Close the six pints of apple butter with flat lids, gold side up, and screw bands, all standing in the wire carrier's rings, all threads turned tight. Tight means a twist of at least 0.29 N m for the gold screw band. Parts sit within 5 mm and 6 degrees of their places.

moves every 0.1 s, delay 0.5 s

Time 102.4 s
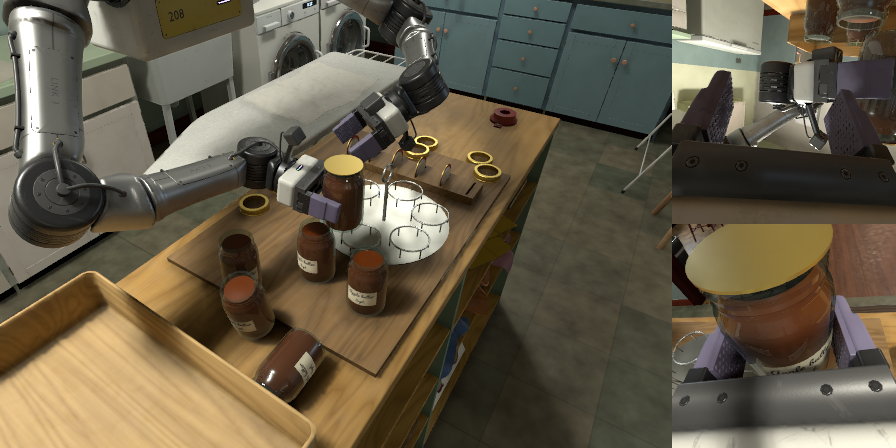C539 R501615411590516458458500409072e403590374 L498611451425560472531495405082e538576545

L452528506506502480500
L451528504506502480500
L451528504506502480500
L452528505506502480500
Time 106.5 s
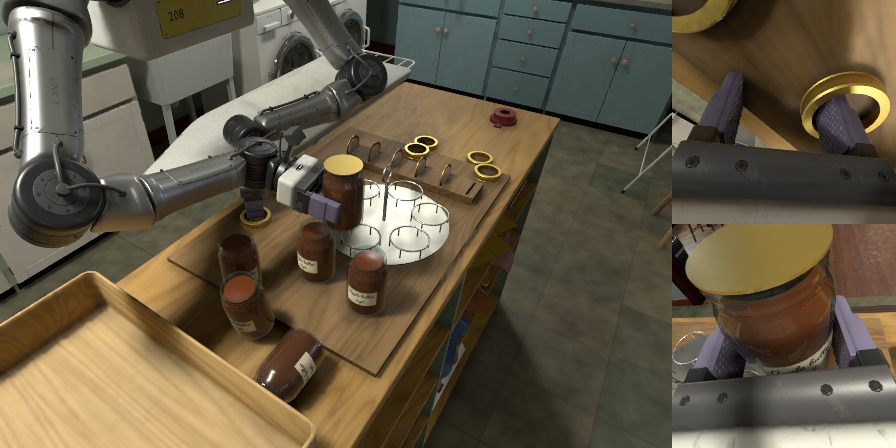C539 R501615411590516458458500409072e403590374 L448661469500600500519500402057e511605520

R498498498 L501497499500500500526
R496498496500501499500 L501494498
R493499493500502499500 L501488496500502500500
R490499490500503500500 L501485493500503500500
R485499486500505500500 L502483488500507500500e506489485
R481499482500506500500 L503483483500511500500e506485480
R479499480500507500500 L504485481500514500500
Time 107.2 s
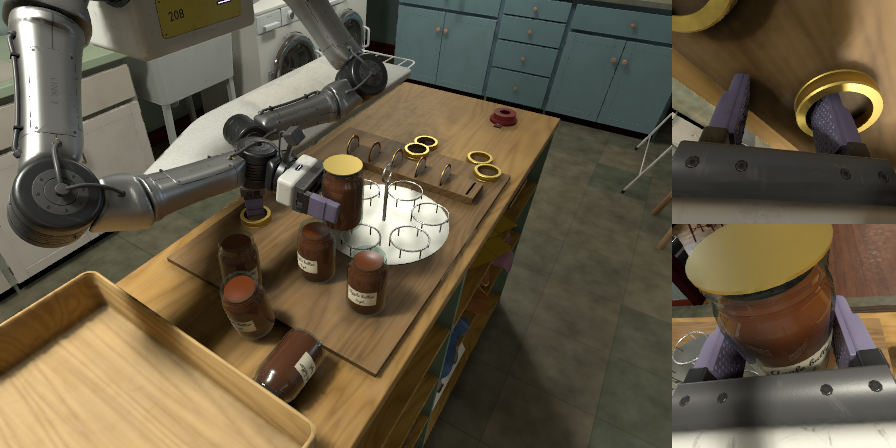C539 R500615410589515458457500410072e402589374 L448660469500600500519500402057e511604520

R478498478500507500500 L504488481500514500500
R478499479500507500500 L503492485500511500500
R480499481500506499500 L502495490500507500500
R484498485499505499500
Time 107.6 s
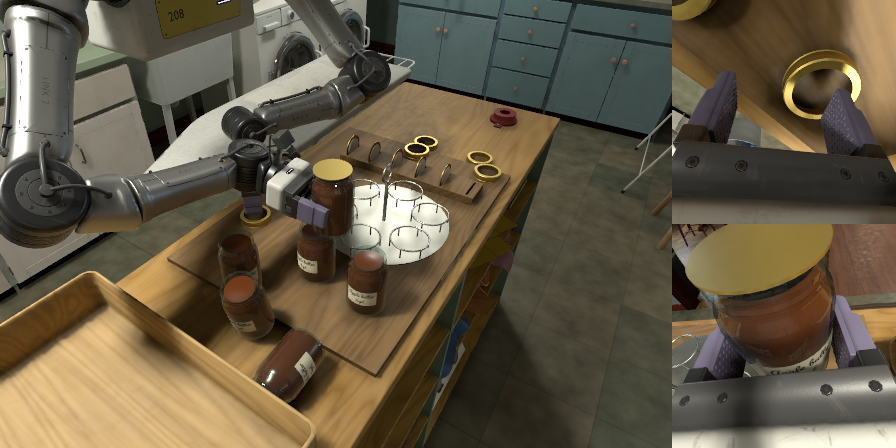C539 R495615405587516452452500412072e397588372 L449653464500600500510500400083e513600515

R487499488499504500500
R491499491500503500500 L501500499
R495499494
hold
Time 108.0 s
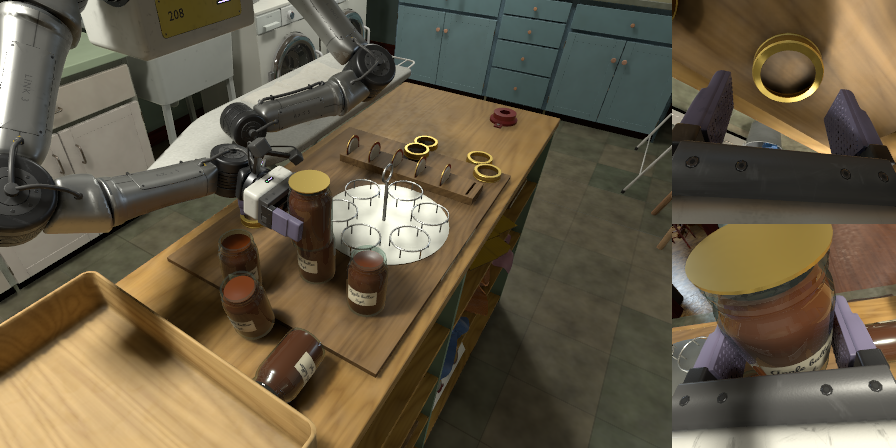C539 R486615396582516444444500417072e389586370 L450649458500600500494500400083e514596509

R500499499
L500500500
hold
hold
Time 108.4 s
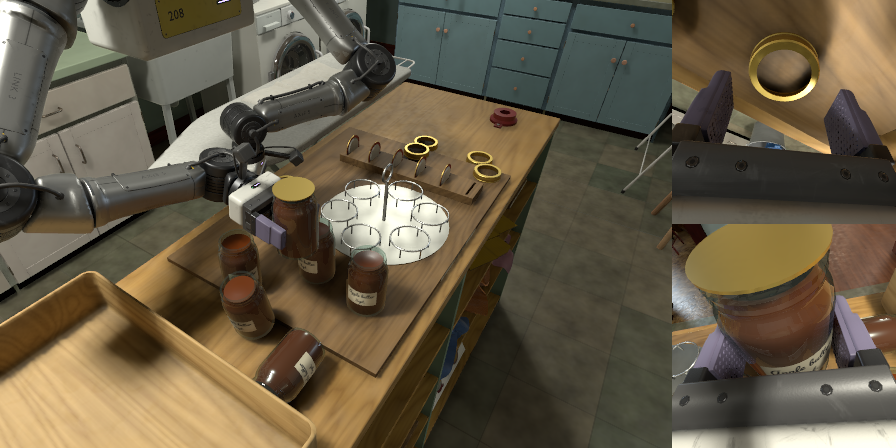C539 R481615392579515441440500420072e385584369 L450649458500600500493500400083e514596509

hold
R500498500
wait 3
L500503500
L501508500
L501515500
R501499500 L500520500
L500521500e496505502
